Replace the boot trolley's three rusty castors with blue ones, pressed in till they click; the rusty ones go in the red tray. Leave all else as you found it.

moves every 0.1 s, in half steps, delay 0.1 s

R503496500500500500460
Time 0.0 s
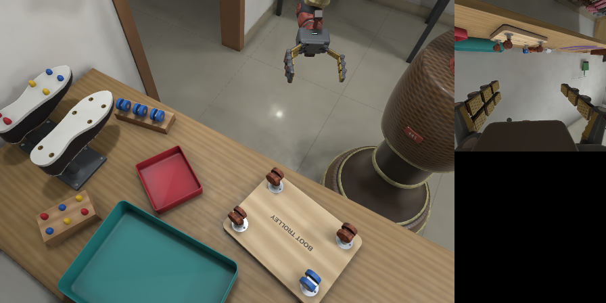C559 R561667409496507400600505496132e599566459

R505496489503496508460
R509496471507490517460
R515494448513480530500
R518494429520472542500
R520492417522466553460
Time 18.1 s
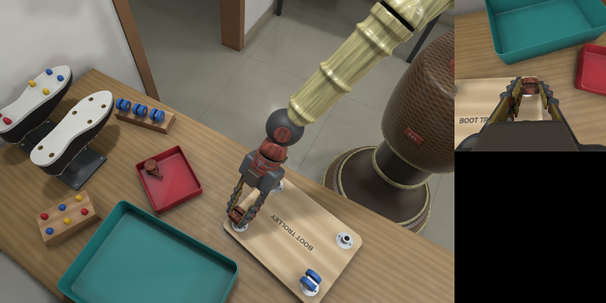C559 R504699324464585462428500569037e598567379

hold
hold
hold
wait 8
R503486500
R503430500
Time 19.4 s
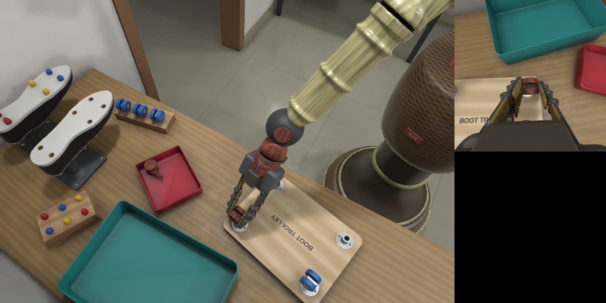C559 R504699324464585462428500569037e598567379

R503376500
R502388503
R505456507
R500498503
hold
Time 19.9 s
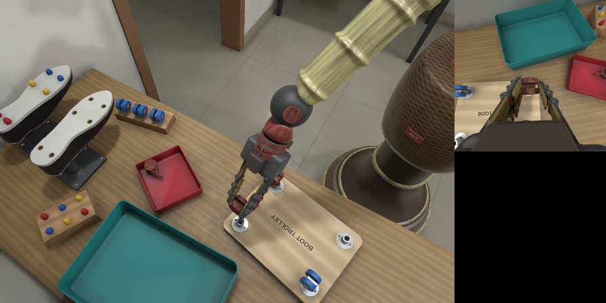C559 R504682324464585462428500569037e603555381

R500496500
hold
R496492508
R474494516500502500500
R445498529500504500500
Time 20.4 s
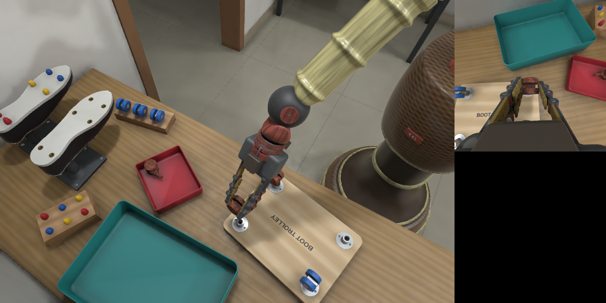C559 R502681325464585463428500570037e602556382

R418500540502506499500
R402504549502510499500
R397504552502512499500
R399506554503516498500
R397506552505522494500
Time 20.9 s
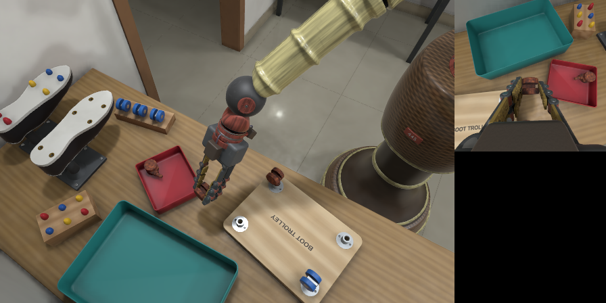C559 R477683337464587467434501575037e589568386

R399510551505526494500
R402516549507528495500
R419518542505524497500
R445518529505518497500
R473512517503512500500
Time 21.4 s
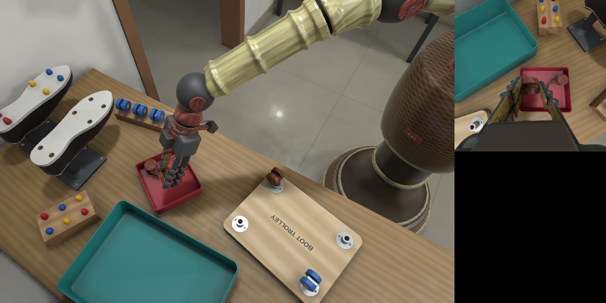C559 R454689348464591479451501587037e576590387

hold
R503492500
hold
hold
R503518500502500496500
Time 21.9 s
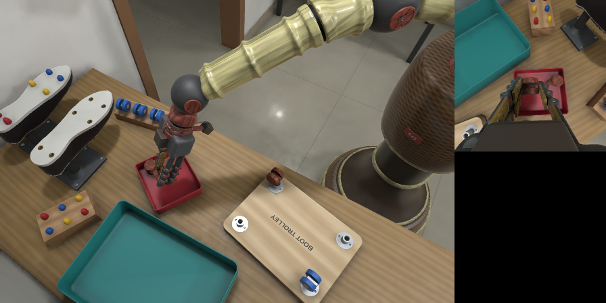C559 R453689349463591481454500589037e575592387

R504536499504500495500
R507556500503500493500
R506558501504500495500
R507546503
R506532501500500500500
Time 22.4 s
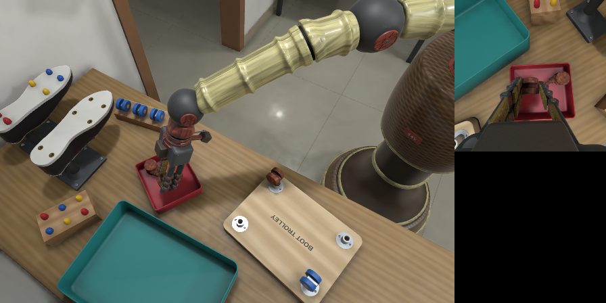C559 R452702350468593483454500589037e573605386

R507512500
hold
hold
hold
R506496501500500500519
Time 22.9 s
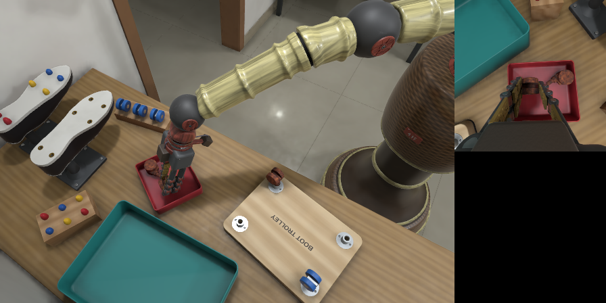C559 R453705350468593483454500589037e573606386

hold
hold
hold
hold
hold
hold
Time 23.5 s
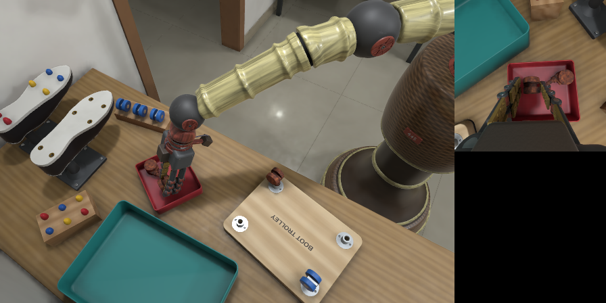C559 R453705350468593483454500589053e572606386

hold
R506492501
R507476503
R510458503
R515448504500498500500
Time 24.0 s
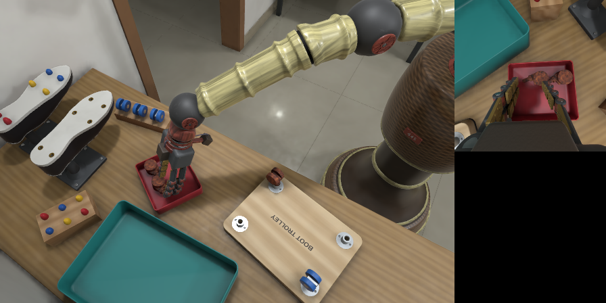C559 R453701350468593483454500589056e573602386

R524452503
R545460505498494501500
R568464506500492503500
R590464510498490504500
R605464510497488502500
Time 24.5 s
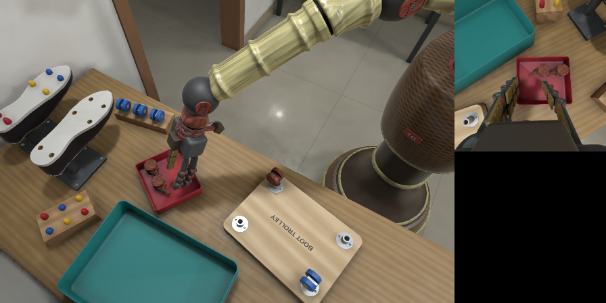C559 R466691351466592480449500586056e581579388

R612470510497486502500
R609474509497486502500
R609480506498488501500
R609480506498488501500
R612482507498486501500
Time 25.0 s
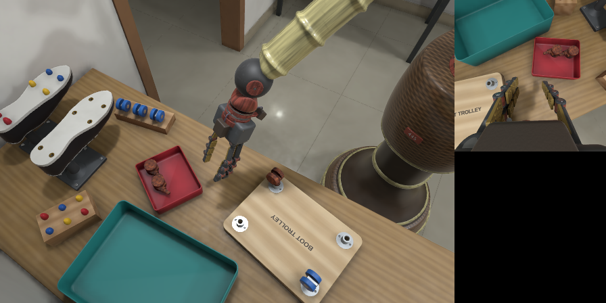C559 R494685353466590474440500580056e597556392

R611482508497486502500
R612486507497486502500
R611488505497486502500
R608494505497488502500
R600498503497488502500
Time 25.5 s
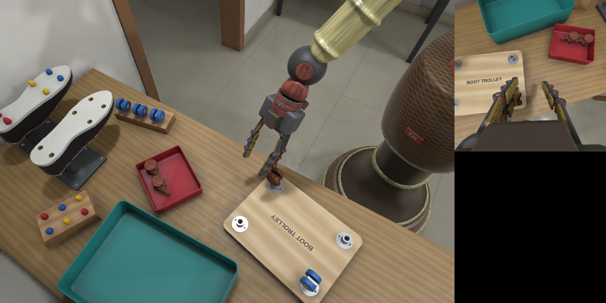C559 R522683355466588468431500573056e615545396

R577506502498490501500
R547510501500492500500
R522510499499496498500
hold
hold
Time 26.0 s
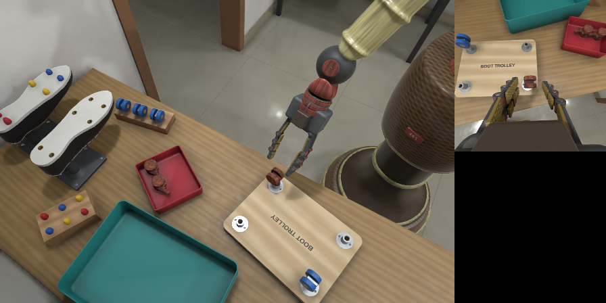C559 R534685355467588465427500569056e622545398

hold
R498516494
R492536489
R490556485
R485556486
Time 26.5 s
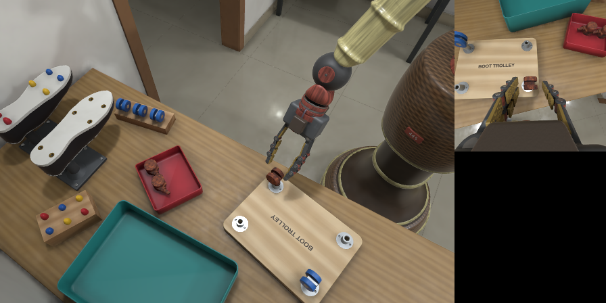C559 R532692353467588465427500569056e619550396

R492548489500502500500
R497530492
R500512497
hold
hold
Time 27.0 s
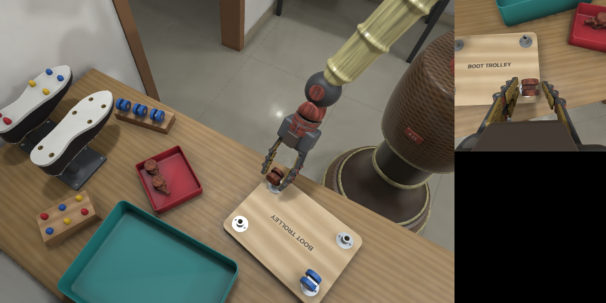C559 R530700351467588465428500569056e615557394

hold
R503496500500500500460
R504492502500500500460
R504492502500500500460
hold
R501496502500500500460
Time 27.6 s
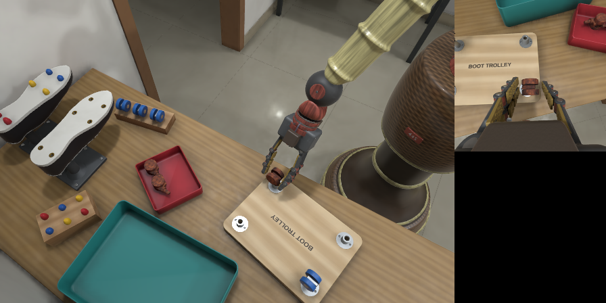C559 R531699352467588465428500569048e616556395

R501498502500500500460
R501498502500500503490
R501498502500500503490
R501498502500500500490
hold
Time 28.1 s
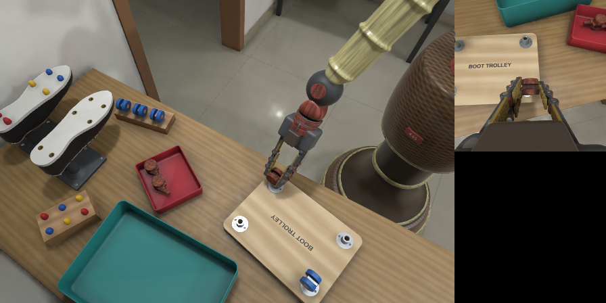C559 R531699352467588465428500569037e616557395

hold
R501486502
R500432500
R500376500
R501390502
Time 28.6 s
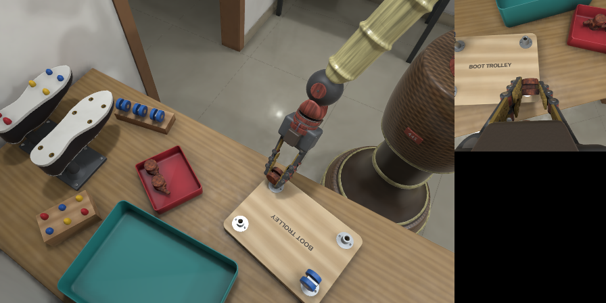C559 R530696351467588466428500569037e617553395

R508458504
R503498500
hold
hold
B503496500
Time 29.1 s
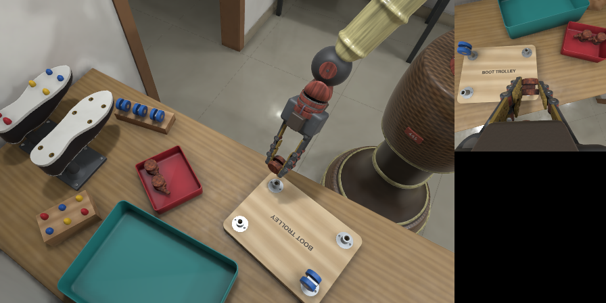C559 R530682351467588465428500569037e621544396

B509489500
B517481500
B524474499
B529468499
B533463499
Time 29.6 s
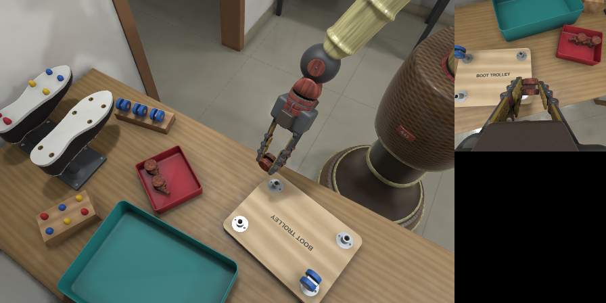C559 R522682354467588466428500569037e611544398

B537459500
B539456499
B540455499
B539456499
B537458499
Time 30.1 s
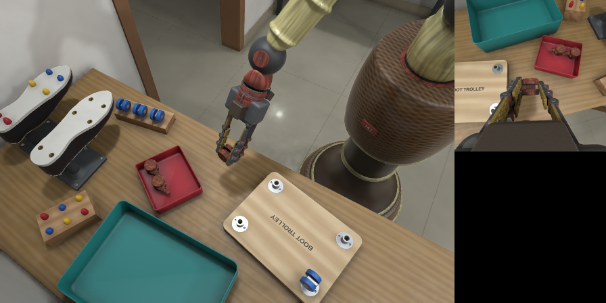C559 R491682362467588465428500570037e578544407

B534462499
B530467500
B525473500
B519479500
B512487499
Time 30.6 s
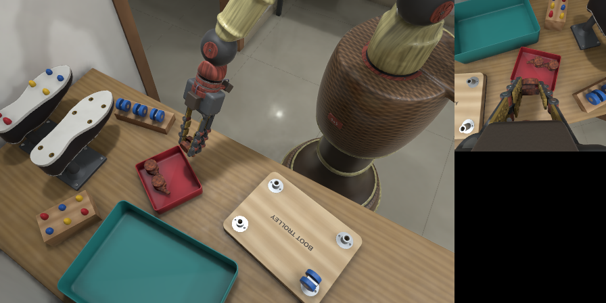C559 R468682369467588465428501570037e558543413

hold
hold
hold
hold
hold
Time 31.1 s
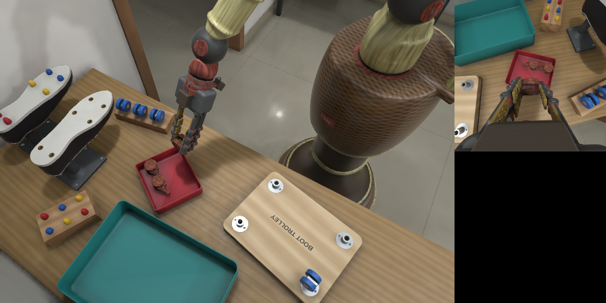C559 R466682369467588466428500570037e556543413

hold
hold
hold
R503498500
R500504493502506499500
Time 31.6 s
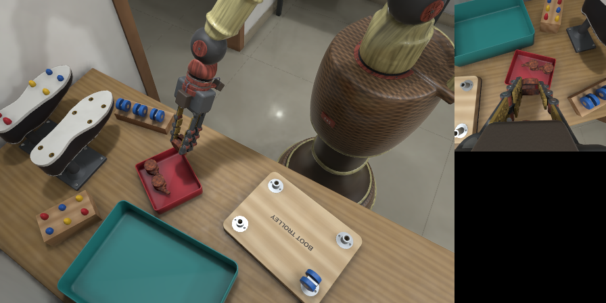C559 R465682369467588466428500570037e556544413

R497514482504512495500
R495526472506522491500
R493536466508528490500
R494538467507528493500
R496538473507526493500
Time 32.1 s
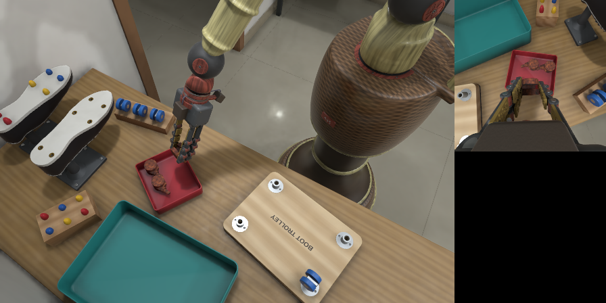C559 R463688363468591475441501580037e546544403

R500538483505522494500
R500548493504516495500
R500554497500510497500
R501546502
R502530503500502500500
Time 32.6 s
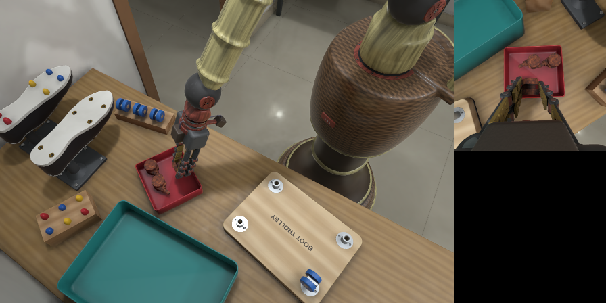C559 R463700360469594483453500588037e539549396

R502512503
hold
R501496502
hold
hold
hold
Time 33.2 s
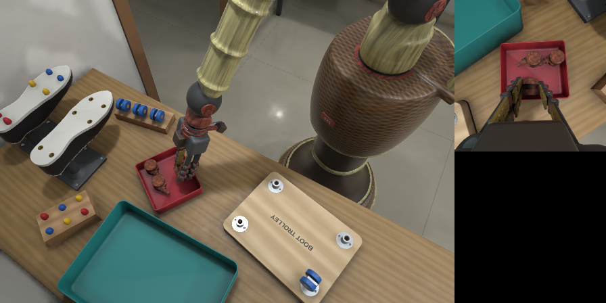C559 R463704360469594484453500588037e537552395

hold
R500496503
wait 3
R501498502500500500519
hold
hold
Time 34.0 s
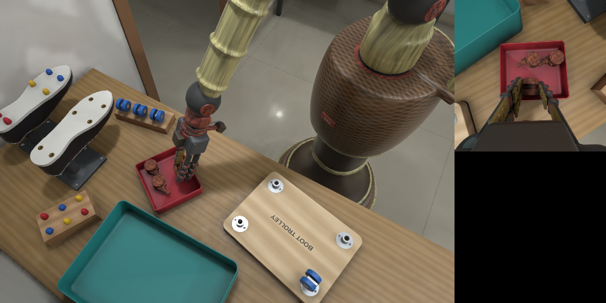C559 R462704360469594484453500589037e537552395

hold
hold
hold
hold
hold
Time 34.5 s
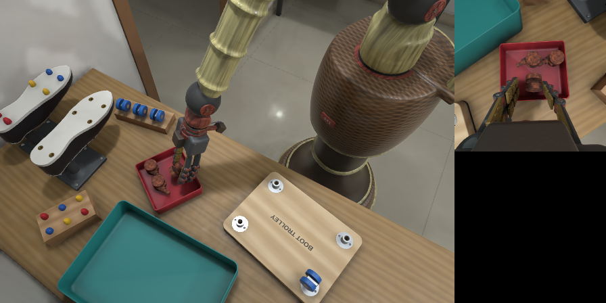C559 R462704360469594484453500589056e537552395

R502490503
R505474504
R506456505500502500500
R505448511498506501500
R501450522500514503500
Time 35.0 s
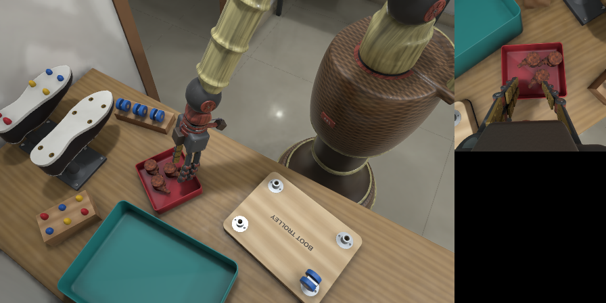C559 R463700360469594484454500589056e539549396

R491458543500524503500
R483464559501530504500
R475470569501534504500
R475474572501536504500
R471476574499538506500
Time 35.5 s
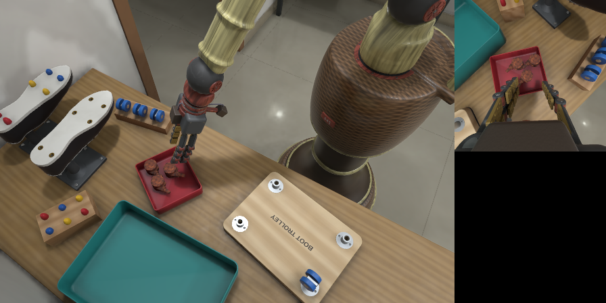C559 R460690371463592491473499596056e544543402

R474480574499538506500
R472482576501538504500
R473486573502538506500
R471490574502536506500
R473492573500536507500
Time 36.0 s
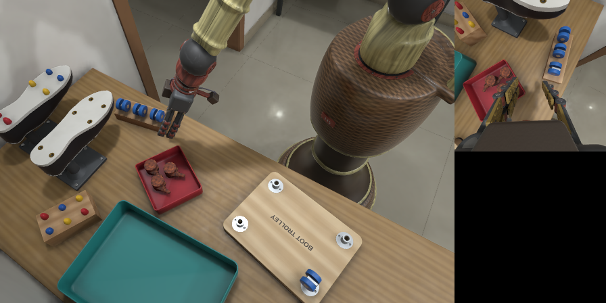C559 R452686392458590505510499600056e546544410

R472496571499536506500
R476504560501532504500
R482510544502524503500
R490512524502516503500
R497506510
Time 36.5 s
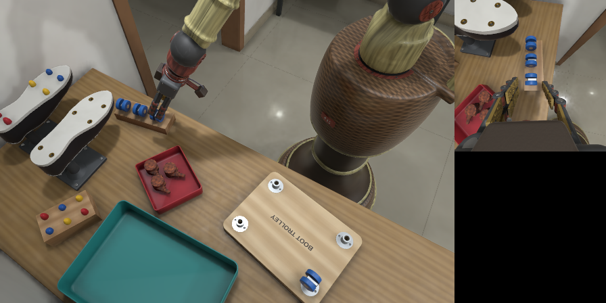C559 R445687407457589517535500594056e544549413

hold
hold
hold
hold
hold
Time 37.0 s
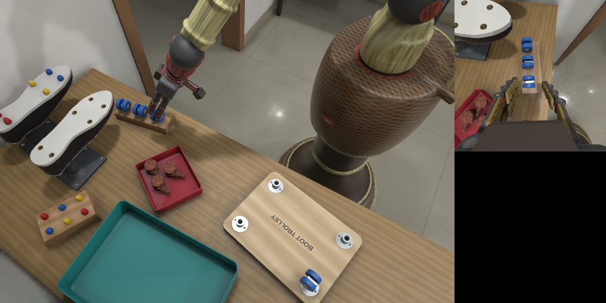C559 R445688408457589518537499593056e544550413

R503498498
R505498497
hold
hold
hold
R491514501
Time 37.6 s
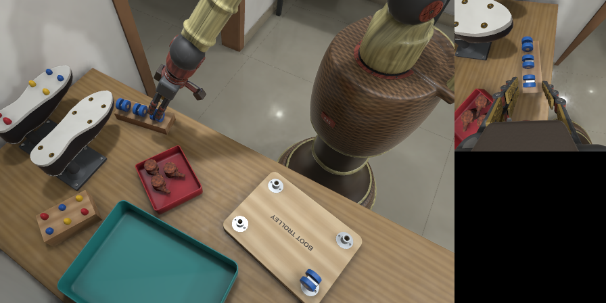C559 R445688407457589518537499593056e544550413

R482534503498500501500
R480552507
R483556507
R490544507
R495530503
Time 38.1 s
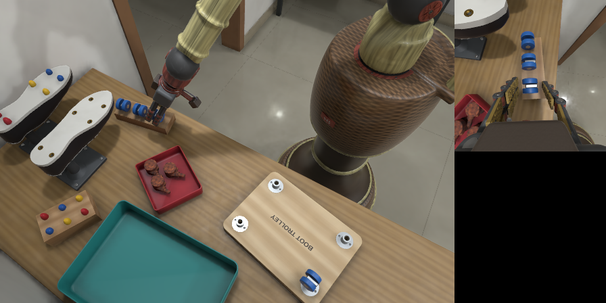C559 R441701409457589517537500593056e537559412

R498510501
hold
hold
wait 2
R502496499500500500460
R502496496500500500460
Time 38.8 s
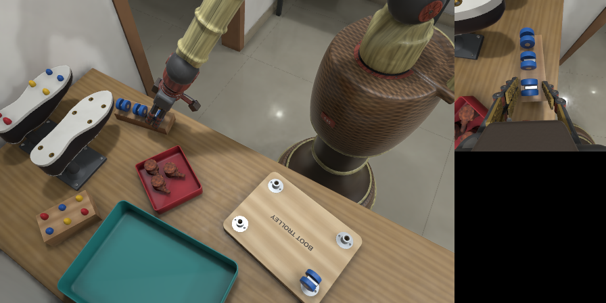C559 R440703409457589517537500593056e536561412

R503496498500500500460
hold
R503496500
R503496500500500500460
R502496499500500500460
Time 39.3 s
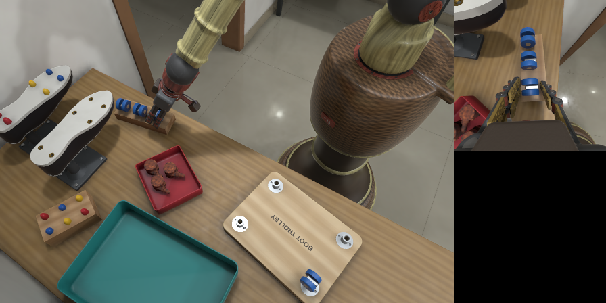C559 R440703409457589517537500593040e536561412

R502496499500500500490
R502496499500500500490
R503496500500500500490
hold
R503494500
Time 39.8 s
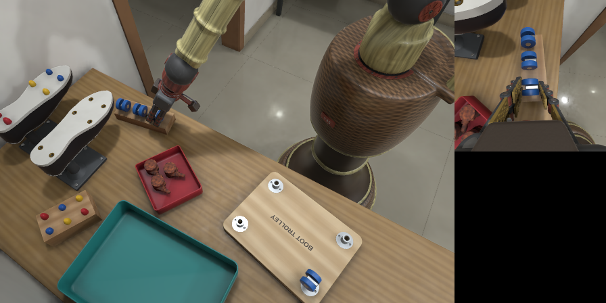C559 R440703408457589517537500593037e536561412

R503478500
R504460499
R509448496500496500500
R522454487500494500500
R547460469500488500500
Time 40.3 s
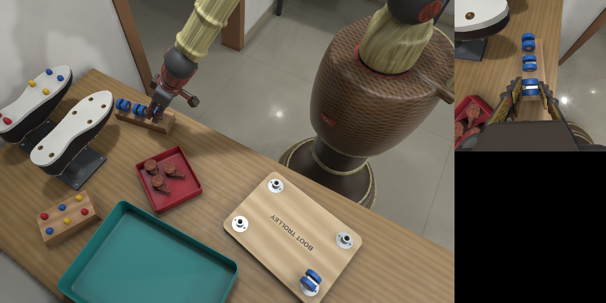C559 R441696408457589516535500594037e540555413

R572466452500482500500
R590472444498478501500
R597476439497478500500
R600482437497478500500e553468485
R599486435499476498500e552470483
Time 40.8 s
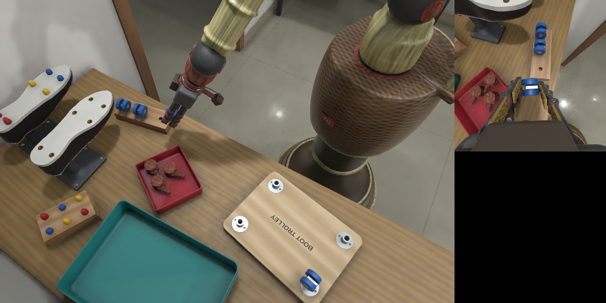C559 R458689397454588509521501598037e553547411

R601490434499476498500e555474484
R600490437499476498500
R603490438497476500500
R601490439496476498500
R600494437498476497500
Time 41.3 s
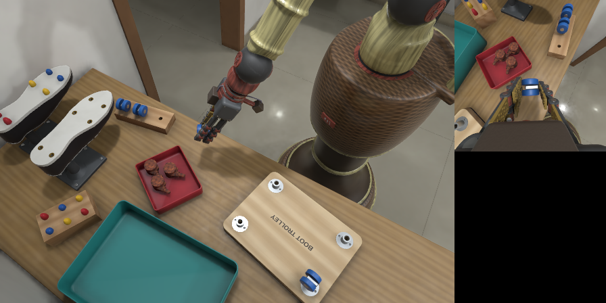C559 R483686380453588498500502600037e571541409

R600496437499476498500
R599500435499476498500
R602500436496476498500
R600500437496476498500
R600502440497476500500
